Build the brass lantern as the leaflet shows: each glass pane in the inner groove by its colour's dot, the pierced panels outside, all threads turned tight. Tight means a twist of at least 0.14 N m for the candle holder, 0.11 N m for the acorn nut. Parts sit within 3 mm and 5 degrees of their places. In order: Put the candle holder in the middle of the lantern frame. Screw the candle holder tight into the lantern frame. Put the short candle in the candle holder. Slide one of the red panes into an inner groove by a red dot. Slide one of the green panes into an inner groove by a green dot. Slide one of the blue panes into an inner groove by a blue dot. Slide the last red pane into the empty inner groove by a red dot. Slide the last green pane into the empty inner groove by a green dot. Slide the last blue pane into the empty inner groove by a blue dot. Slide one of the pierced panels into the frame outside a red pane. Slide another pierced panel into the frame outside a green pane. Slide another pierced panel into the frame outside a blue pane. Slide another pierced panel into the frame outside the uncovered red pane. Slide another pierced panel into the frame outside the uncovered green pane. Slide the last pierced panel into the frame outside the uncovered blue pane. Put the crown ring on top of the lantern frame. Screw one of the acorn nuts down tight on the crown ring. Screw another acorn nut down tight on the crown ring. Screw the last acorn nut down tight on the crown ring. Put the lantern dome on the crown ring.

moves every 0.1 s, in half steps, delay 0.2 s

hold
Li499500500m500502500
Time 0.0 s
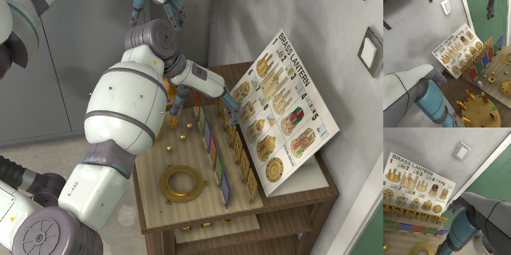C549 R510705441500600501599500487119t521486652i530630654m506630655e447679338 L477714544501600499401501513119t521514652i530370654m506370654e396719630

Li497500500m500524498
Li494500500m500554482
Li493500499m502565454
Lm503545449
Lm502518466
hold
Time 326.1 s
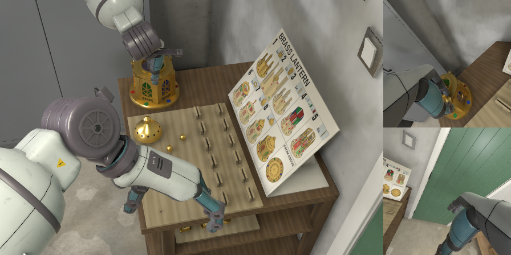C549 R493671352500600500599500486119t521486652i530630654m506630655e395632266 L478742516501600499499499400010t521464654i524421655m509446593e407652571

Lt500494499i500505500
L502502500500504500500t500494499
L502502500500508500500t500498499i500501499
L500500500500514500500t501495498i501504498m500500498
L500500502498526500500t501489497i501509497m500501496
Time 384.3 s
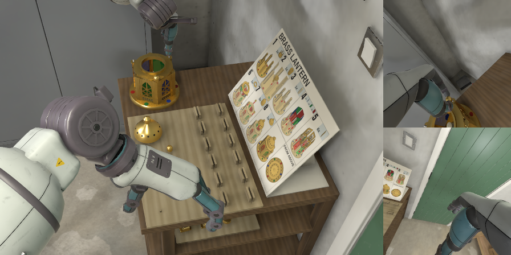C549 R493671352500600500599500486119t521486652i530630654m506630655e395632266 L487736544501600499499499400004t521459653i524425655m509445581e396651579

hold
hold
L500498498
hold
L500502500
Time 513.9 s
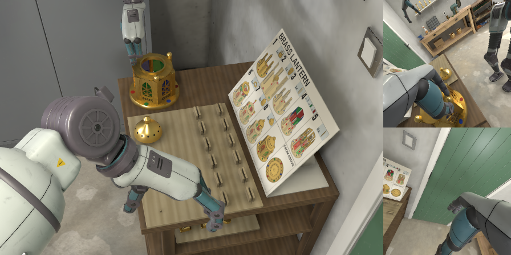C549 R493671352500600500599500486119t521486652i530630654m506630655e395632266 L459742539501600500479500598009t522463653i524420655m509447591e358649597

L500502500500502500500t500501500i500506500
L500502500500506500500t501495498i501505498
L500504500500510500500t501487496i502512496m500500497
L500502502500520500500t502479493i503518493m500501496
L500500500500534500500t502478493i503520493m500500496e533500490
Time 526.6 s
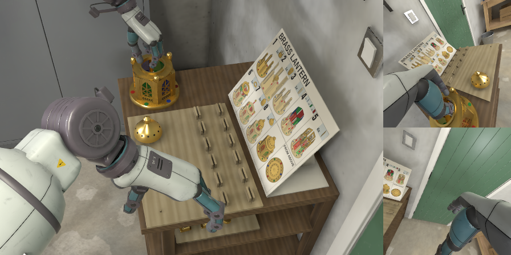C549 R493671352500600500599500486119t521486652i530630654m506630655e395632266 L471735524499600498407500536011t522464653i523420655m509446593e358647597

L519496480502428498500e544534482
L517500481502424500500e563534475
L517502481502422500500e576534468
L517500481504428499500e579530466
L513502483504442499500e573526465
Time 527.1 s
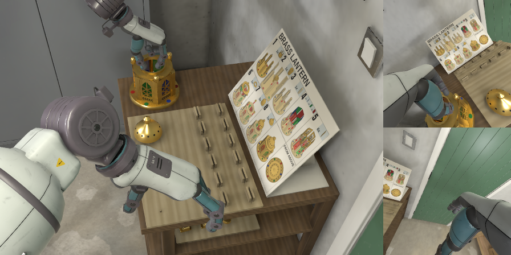C549 R493671352500600500599500486119t521486652i530630654m506630655e395632266 L475735520500600497404499472011t522464653i523420655m509446593e370657592

L510504488504458499500e556520470
L505510493504474501500
L501512496502486502500
L500512498
hold
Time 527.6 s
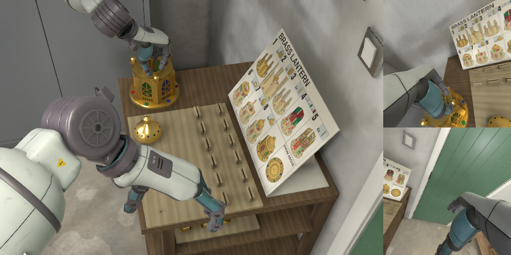C549 R493671352500600500599500486119t521486652i530630654m506630655e395632266 L478737516501600498425499434011t522464653i523420655m509446593e382662586

hold
hold
L500512500
L500524500502498500500
L500526500
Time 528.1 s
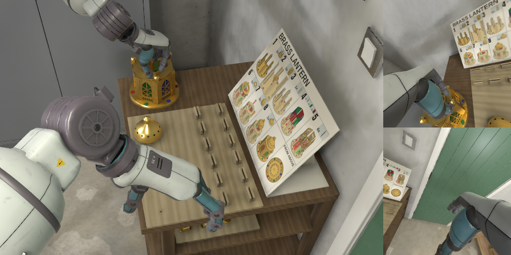C549 R493671352500600500599500486119t521486652i530630654m506630655e395632266 L478738517501600499425500434011t522464653i523420655m509446593e382663586

L502520500
hold
L500504500
hold
hold
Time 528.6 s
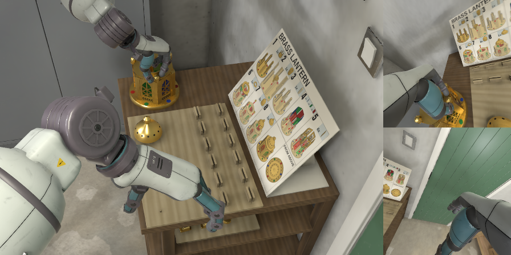C549 R493671352500600500599500486119t521486652i530630654m506630655e395632266 L478742517501600500425500433011t522464653i523420655m509446593e383665585

L500502500t500498500i500501500
L500504500t500495500i501504500
L500504500500502500500
Lt500496500i501504500
L500500500500504500500t500501500i500504500
L500500500500510500500i500504500
L500500502500522500500t500495499i500503499m500500499e484486511
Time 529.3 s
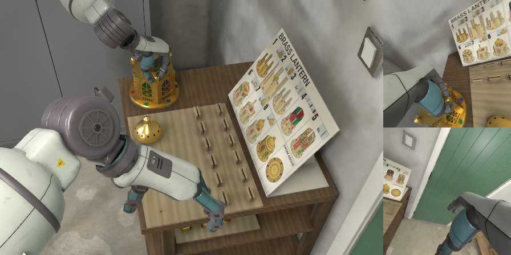C549 R493671352500600500599500486119t521486652i530630654m506630655e395632266 L478743517501600500424500435005t522460654i524424655m509446593e383666585

L500500502500534500500t501486496i502511496m500500497
L500500500500548500500t502479493i503518493m500501496
L500500500498564500500t501478493i503518493m500500496e454472528
L500498502498576500500i503519493m500500496
L500498502498582500500t500480494m500500496
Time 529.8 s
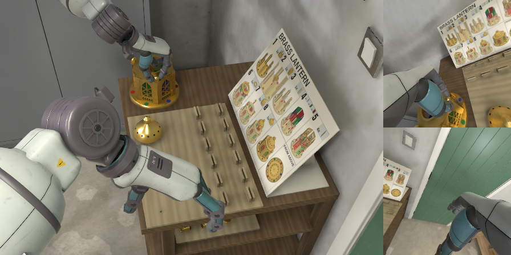C549 R493671352500600500599500486119t521486652i530630654m506630655e395632266 L478743516500600501408500461002t523458653i524426654m509446590e375661590

L500498502498568498500t499481494m500500496e469464518
L501500504496548499500m500500496
L501500504498536500500
L501500504498530500500t496482493m500500496
L503500504498520500500
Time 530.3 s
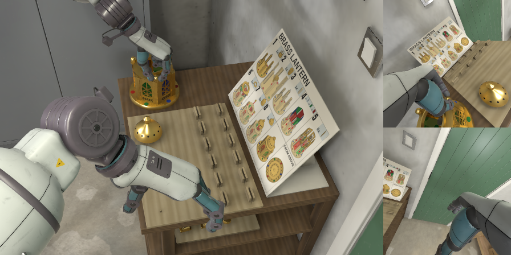C549 R493671352500600500599500486119t521486652i530630654m506630655e395632266 L478743516501600501403500523001t526457653i524426654m509446583e369653593

hold
Lt495482494m500499498
hold
Lt496485495i503516494m500499499
Lt498493498i501507498
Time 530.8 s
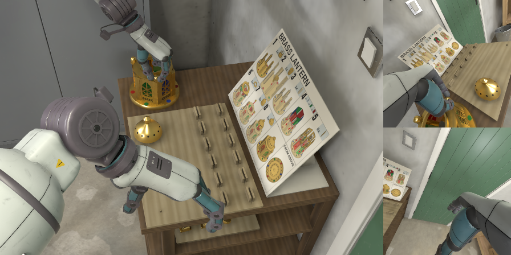C549 R493671352500600500599500486119t521486652i530630654m506630655e395632266 L478743516501600500405501531001t526457653i524427654m509445579e369651594

Lt500500499i500499500m500501501
L501500506t500501500
Li500499500
Lt499500500
Lt499501500i500499500
Lt498506500i499494500m500500503
Lt496512500i498489500m500500506
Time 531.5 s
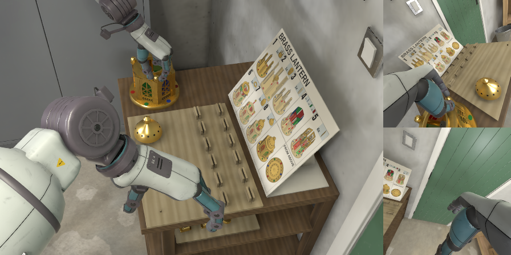C549 R493671352500600500599500486119t521486652i530630654m506630655e395632266 L478743517501600500405501531004t526460653i524424655m509446580e369651594

Lt496513500i498488500m500500504
Lt497508500i499493500m500500508
Lm499500507
Lm499500506
hold
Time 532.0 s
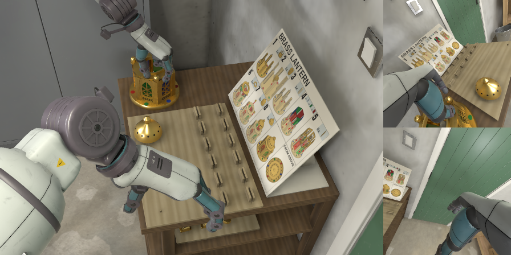C549 R493671352500600500599500486119t521486652i530630654m506630655e395632266 L478743517501600500405501531024t522473653i522411655m509446590e369651594

Lm500500502
hold
L500498500
L500486500
L500470498
L498456488500496500500
L496450476500488500500e504482499
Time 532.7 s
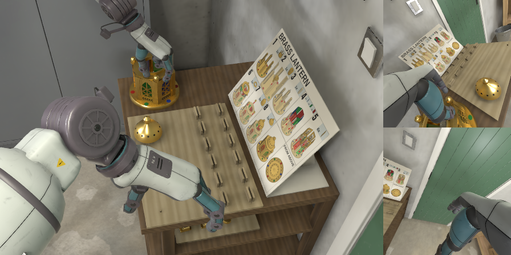C549 R493671352500600500599500486119t521486652i530630654m506630655e395632266 L478741517501600500405501531025t522474653i522411655m508446593e368650594

L493464461500480500500e515494493
L490488445500476500500e528512487
L486510433500470500500e543530480
L488516429502466500500e554536474
L485526427502466500500e563544467
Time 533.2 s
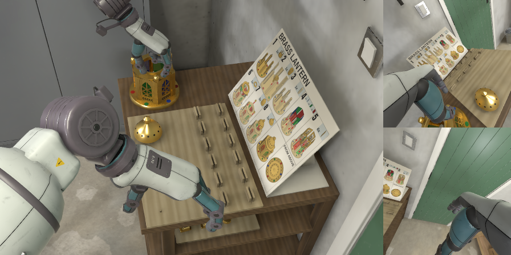C549 R493671352500600500599500486119t521486652i530630654m506630655e395632266 L476733507500600499401501515025t522474653i522411655m508446593e374651592

L487530427500468500500e564546460
L487534435500472500500e560546459
L491526449502476500500e550538463
L491522463502484500500e537530469
L496512476502490500500e525518479
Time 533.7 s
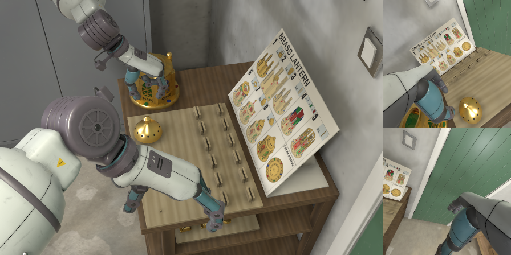C549 R493671352500600500599500486119t521486652i530630654m506630655e395632266 L473741487500600499401500483025t522474653i522411655m508446593e389663582

L496508489500494500500e514508489
Le506504497
hold
hold
L500514498
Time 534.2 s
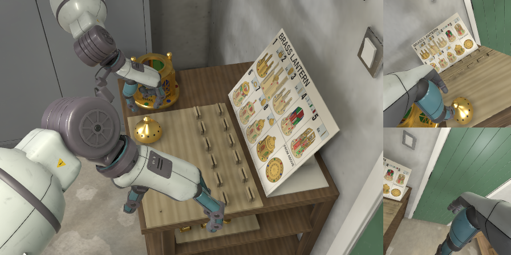C549 R493671352500600500599500486119t521486652i530630654m506630655e395632266 L472743484501600499402500478025t522474653i522411655m508446593e393666579

L500530500
L500540500
L500540502
L498542500e499516494
L500540500
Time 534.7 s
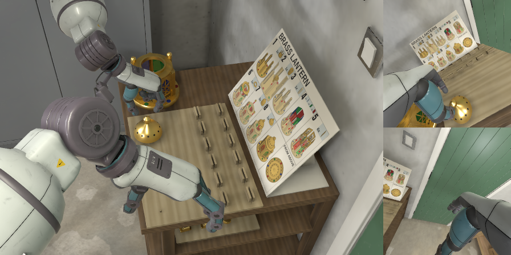C549 R493671352500600500599500486119t521486652i530630654m506630655e395632266 L472750484500600499402500478025t522474653i522411655m508446593e392670578

L500532500
L498524500
L500510502
hold
hold
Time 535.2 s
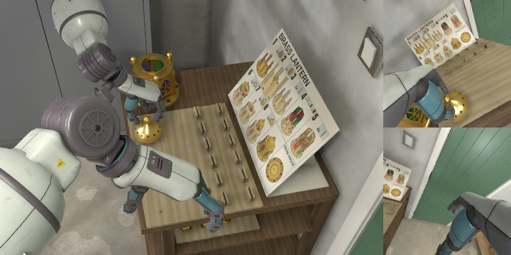C549 R493671352500600500599500486119t521486652i530630654m506630655e395632266 L472758484500600499402500478025t522474653i522411655m508446593e392673577

hold
Lt500497500i500504500
Lt500495500i501505500
Li501505500
Lt500496500i501505500
Lt500496500i500505500
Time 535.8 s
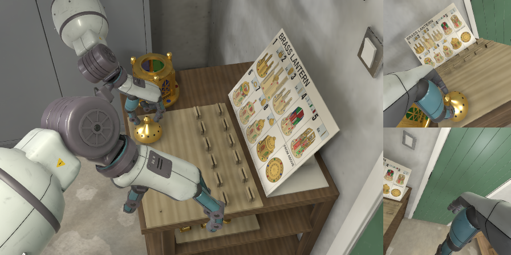C549 R493671352500600500599500486119t521486652i530630654m506630655e395632266 L472758484500600499402500478018t522469653i523415655m508446593e392673577

Lt500496500i500505500
Lt499496500i500505500
Lt499496500i500505500
Lt500496500i501505500
Lt500496500i500500499
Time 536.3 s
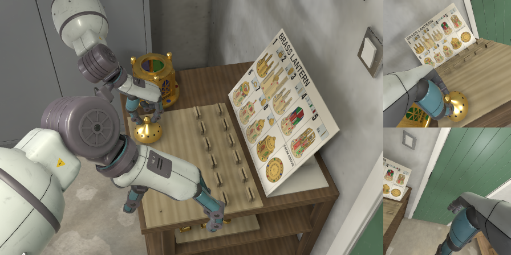C549 R493671352500600500599500486119t521486652i530630654m506630655e395632266 L472758484500600499402500478009t521464653i523422655m508446593e392673577

Li501504499
L500500498t501489497i502512497m500500497
Lt502482494i503520494m500501496
Lt502480493i503521492m500500496
Lt502479493i503521492m500500496
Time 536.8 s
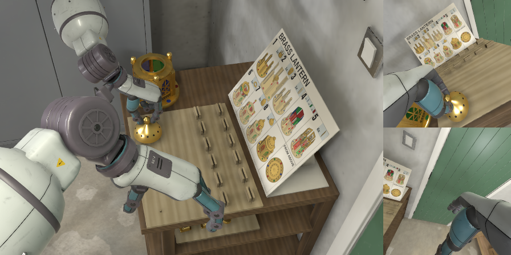C549 R493671352500600500599500486119t521486652i530630654m506630655e395632266 L472758484500600499402500478005t521461653i524425655m508447590e392674577

Li504521493m500500496
Lm500500496
Lm500500496
hold
L500490500t504479494m500500496
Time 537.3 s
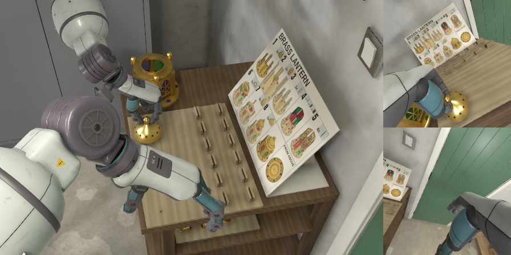C549 R493671352500600500599500486119t521486652i530630654m506630655e395632266 L472758484501600499402500478005t520461653i525426655m508446584e392674577

L500474500
L501456508e500472510
L501442518t505479493m500499498e493460517
L504430532e480454526
L503420542e471446531
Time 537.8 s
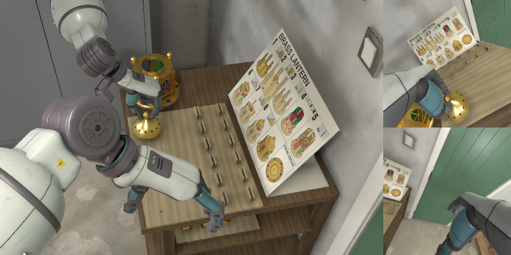C549 R493671352500600500599500486119t521486652i530630654m506630655e395632266 L472749486501600499402501478005t520461653i525426655m509446580e391668579

L503416550e463442533
L503414552e461444531
L504424556e457450530
L503444564e451462531
L507462576t506479494m500499500e442470530
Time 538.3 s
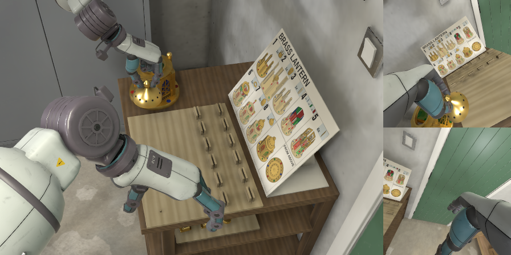C549 R493671352500600500599500486119t521486652i530630654m506630655e395632266 L473726501501600499402501479005t520461653i525425655m508445579e381654588

L507482588e436480529
L508492594e435484526
L506500592e439488523
L506498580
L503500562
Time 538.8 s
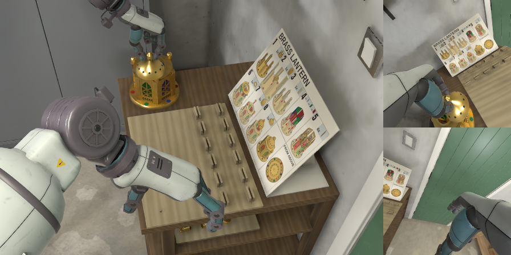C549 R493671352500600500599500486119t521486652i530630654m506630655e395632266 L474722523501600499402500479006t522461653i525425655m508444579e364648595

L503502542
L502512524
L500514510
hold
hold
